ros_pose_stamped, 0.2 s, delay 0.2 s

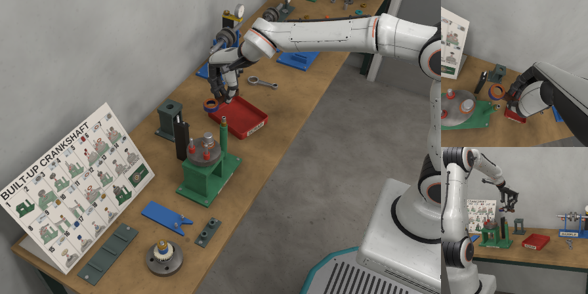R 718 -26 278, 0 1 -100, 92 -40 0, 13, tips 21 48 177, 34 82 179, 9 82 177, -15 61 79, -31 59 72. Base. Camera 234 864 1111, 33 -60 -73, -87 -49 0
pose: {position: {x: 0.7175, y: -0.0259, z: 0.2782}, orientation: {x: -0.837, y: -0.547, z: -0.002, w: 0.003}}
gripper: {position: 0.0128}
thumb: {thumb_x: 0.0212, thumb_y: 0.0479, thumb_z: 0.1768}
index: {index_x: 0.0336, index_y: 0.0823, index_z: 0.1788}
middle: {middle_x: 0.0088, middle_y: 0.0817, middle_z: 0.1774}
ring: {ring_x: -0.0147, ring_y: 0.0610, ring_z: 0.0793}
little: {little_x: -0.0313, little_y: 0.0593, little_z: 0.0721}
base: {forward: 0.0000, left: 0.0000, turn_left: 0.000}

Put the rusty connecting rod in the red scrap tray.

pose: {position: {x: 0.7238, y: -0.0749, z: 0.2326}, orientation: {x: -0.908, y: -0.420, z: 0.001, w: -0.001}}
gripper: {position: 0.0000}
thumb: {thumb_x: 0.0257, thumb_y: 0.0843, thumb_z: 0.1626}
index: {index_x: 0.0299, index_y: 0.0627, index_z: 0.1713}
middle: {middle_x: 0.0078, middle_y: 0.0670, middle_z: 0.1698}
ring: {ring_x: -0.0151, ring_y: 0.0615, ring_z: 0.0790}
little: {little_x: -0.0306, little_y: 0.0592, little_z: 0.0721}
